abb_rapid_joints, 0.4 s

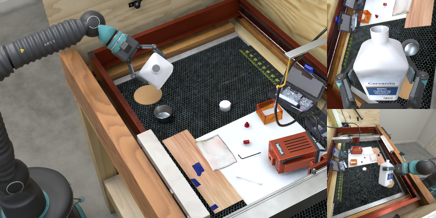R joints 1 -4 91 -40 58 -84, 583 -137 925, 55 -56 -62, -83 -24 -51, 83. Torso joints 135. Camera 135 -1311 1984, 26 67 -70, 89 -45 -10
MoveAbsJ [1.0,-3.6,90.9,-40.3,58.2,-83.6], vmax, fine, tool0;
g_MoveTo 83.1;
Set_torso [135.1];

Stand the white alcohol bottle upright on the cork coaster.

MoveAbsJ [-3.6,-7.3,98.1,-53.4,53.7,-85.8], vmax, fine, tool0;
g_MoveTo 73.0;
